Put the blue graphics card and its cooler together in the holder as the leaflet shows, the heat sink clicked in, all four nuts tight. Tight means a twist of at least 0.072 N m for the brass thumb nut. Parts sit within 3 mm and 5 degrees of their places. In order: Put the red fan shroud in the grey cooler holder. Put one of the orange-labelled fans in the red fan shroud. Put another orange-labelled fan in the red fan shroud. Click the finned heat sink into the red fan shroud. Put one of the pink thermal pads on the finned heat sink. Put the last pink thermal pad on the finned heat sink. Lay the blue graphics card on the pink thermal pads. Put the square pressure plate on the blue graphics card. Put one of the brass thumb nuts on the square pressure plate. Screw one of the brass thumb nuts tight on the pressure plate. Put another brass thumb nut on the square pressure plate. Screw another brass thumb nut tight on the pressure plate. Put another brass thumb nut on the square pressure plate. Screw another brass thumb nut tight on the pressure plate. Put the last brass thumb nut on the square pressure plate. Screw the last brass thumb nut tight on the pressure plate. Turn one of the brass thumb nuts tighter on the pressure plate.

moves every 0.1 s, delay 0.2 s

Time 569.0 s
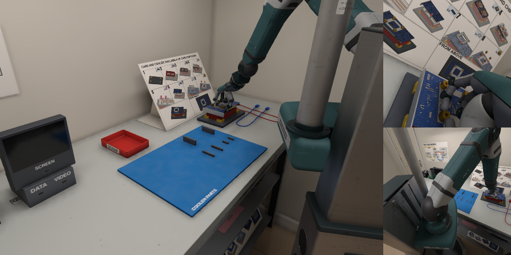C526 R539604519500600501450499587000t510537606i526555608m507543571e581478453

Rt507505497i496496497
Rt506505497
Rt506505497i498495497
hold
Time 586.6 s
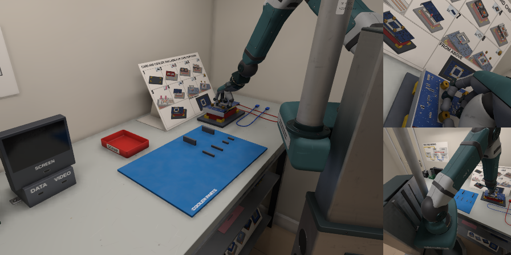C526 R539603519500600501450499587000t511536607i524556608m507543571e581478453

Rt506505497
hold
Rt503499500i499500500
Ri499503500
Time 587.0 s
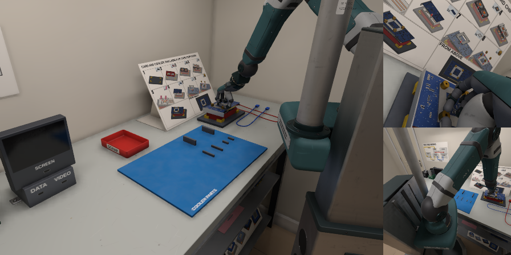C526 R539604519500600501450499587001t516535606i520558608m507543571e581478453

Rt502497500i499505500
Rt499498499i501504499
Rt495499500i505501500
Rt491501500i509498500
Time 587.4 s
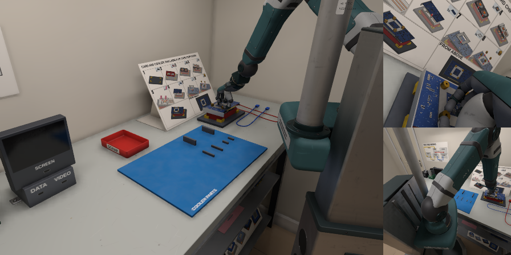C526 R539604519500600501450499587004t519533606i518560608m507543571e581478453

Rt490502500i509496500
Rt493503500i505496500
Rt499505499i500494499
Rt504507499i497493498
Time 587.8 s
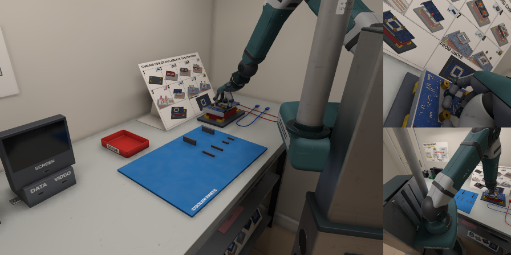C526 R539604519500600501450499587004t511533606i527560608m507543571e581478453

Rt505507498i495493497
Rt505504499i497496498
Ri497496498
Rt506504498i497496498
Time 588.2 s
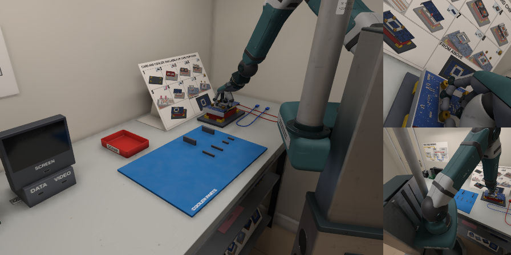C526 R539604519500600501450499587000t509537606i526555607m507543571e581478453

Rt506504498i496496498
Rt507504497i496497497
Rt507504497i496496497
Rt507505497i497496497
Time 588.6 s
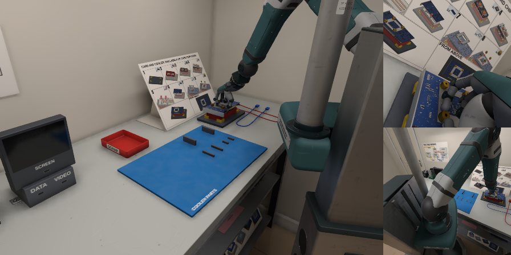C526 R539603519500600501450499587000t511536607i524556608m507543571e581478453

Ri498495497
hold
Rt503503498i500497498
Rt502500499i499501499
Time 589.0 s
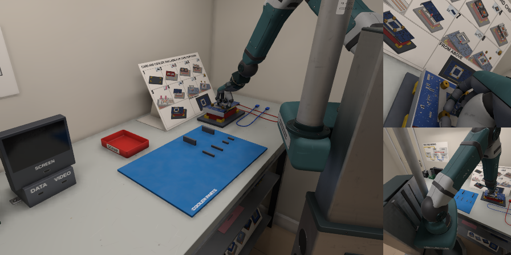C526 R539604519500600501450499587001t516535606i520558608m507543571e581478453

Rt503497500i499505500
Rt502497500
Ri500503500
Rt499499500
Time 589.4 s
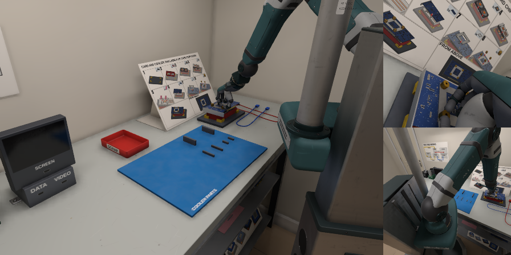C526 R539604519500600501450499587003t518534606i518559607m507543571e581478453

Ri501500500
Rt501500500i500500501
Rt499499500i499501500m500500502
Rm500500504
hold
Rt499505500i500495500
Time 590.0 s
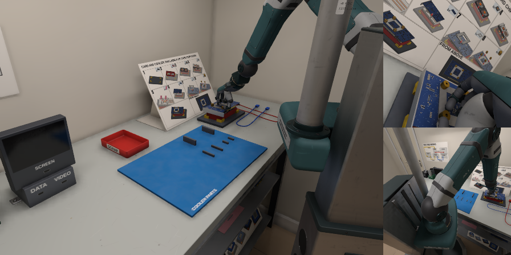C526 R539604519500600501450499587007t519531606i518563608m507543571e581478453

hold
Ri501495500
Rt500498500i501495500
Rt500498499i500499499
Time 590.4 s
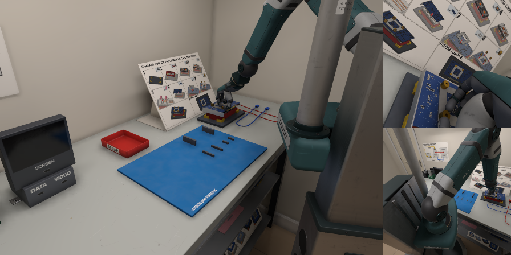C526 R539604519500600501450499587004t518533606i518560608m507543574e581478453

Rt500501499i500497498m500500498
Rt500504498m500500497
Ri501497498m500500497
Rt501503499i501496498m500500497
Ri501495498m500500497
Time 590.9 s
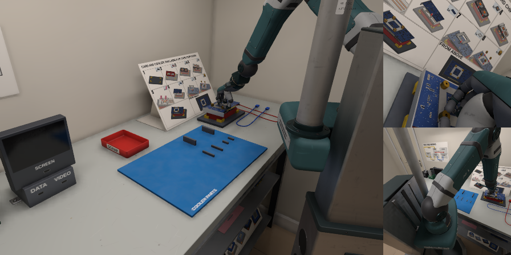C526 R539604519500600501450499587002t518533606i518558607m507543573e581478453

Rt500503499m500500497
Rm500500497
hold
Rm500500497
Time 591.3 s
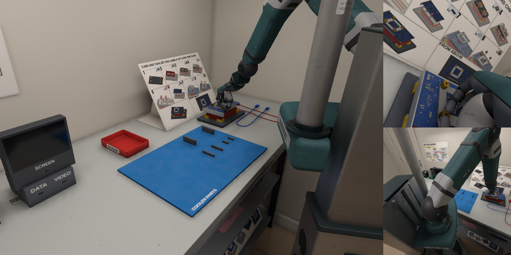C526 R539604519500600501450499587002t518534606i519557608m507543569e581478453

hold
Rm500500497
hold
hold
Rm500501499
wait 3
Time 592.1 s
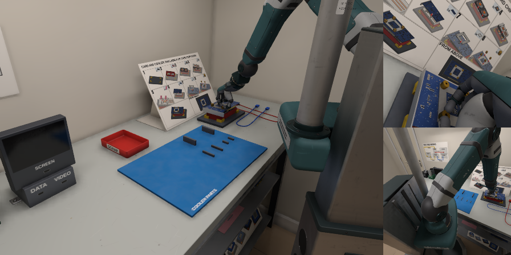C526 R539604519500600501450499587002t518534606i519557608m507544563e581478453

hold
Ri500498499m500500501
Rt500499500i500504500m500500502
Rt500498500i501505500m500500503
Rt496498500i504503500m500500503
Rt492500500i507500500
Rt491501500i509497500m500500502
Rt493502500i506496500
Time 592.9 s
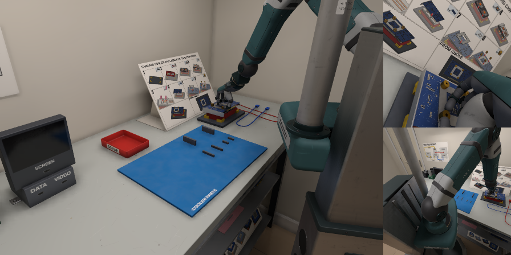C526 R539604519500600501450499587006t517532606i520562608m507544566e581478453

Rt498504499i502495499m500500502
Rt502506499i497493498
Rt505508499i496492498
Rt505505499i496495498
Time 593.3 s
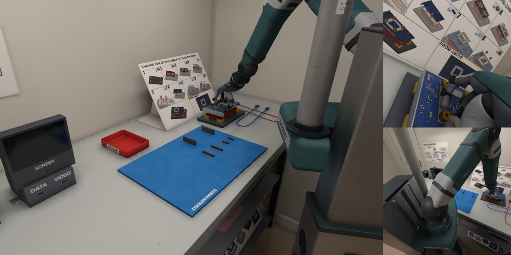C526 R539604519500600501450499587002t508534606i528558608m507544568e581478453

Rt505504499m500500501
Rt505504498i496496498
Rt506504498i496496498
Rt506504497i496496497
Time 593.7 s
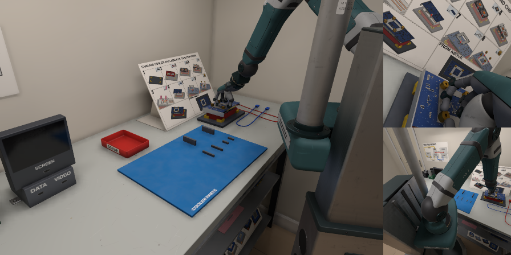C526 R539603519500600501450499587000t510536606i526555608m507544569e581478453

Rt507504497
Rt507505497i497496497
hold
Rt505505497
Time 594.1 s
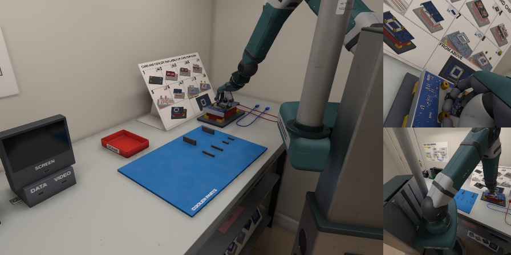C526 R539603519500600501450499587001t513535606i522557609m507544570e581478453

Rt503499500i499500500
Rt503498499i499504499
Rt502497500
Rt498498500i501503500
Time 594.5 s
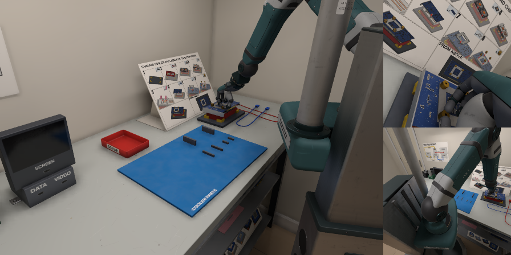C526 R539603519500600501450499587002t517534606i519558608m507544570e581478453

Rt494500500i506501500
Rt490501500i509498500
Rt490502500i509497500
Rt494503500i504495500
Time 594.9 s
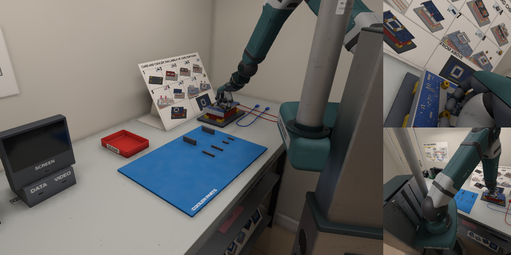C526 R539604519500600501450499587006t516532606i520562608m507544570e581478453

Rt500505499i499494499
Rt505507499i496492498
Rt506506499i496494498
hold
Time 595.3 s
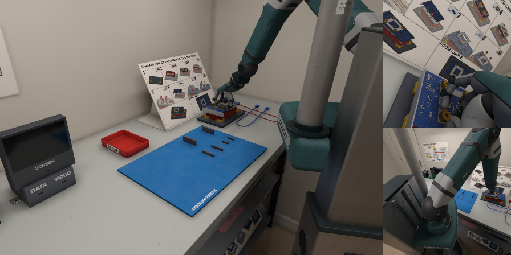C526 R539604519500600501450499587001t508535606i528557608m507544570e581478453

Ri497496498
Rt505504498i496496497
Rt506504498
Rt507504498i496496497
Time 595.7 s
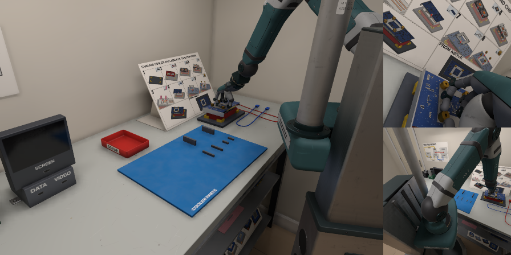C526 R539603519500600501450499587000t510536606i526555608m507544570e581478453

Rt507504497i496496497
Rt507505497
hold
Rt503500499i499500499
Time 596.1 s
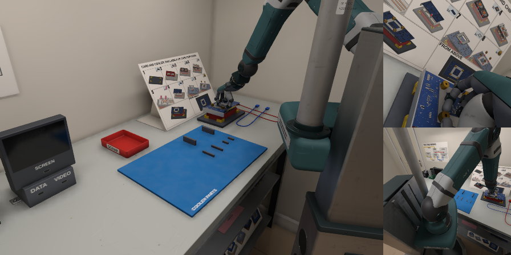C526 R539603519500600501450499587001t514535607i521557609m507544570e581478453

Rt502499499i499502499
Rt502497499i499505499
Rt500498500i500504500
Rt496499500i504502500
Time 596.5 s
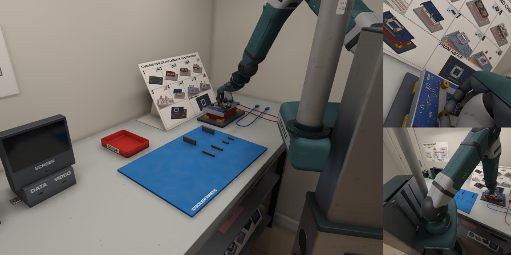C526 R539604519500600501450499587003t518534606i518559608m507544570e581478453

Rt491501500i508498500
Rt490502500i510496500
Ri506496500
Rt498504500i501495499
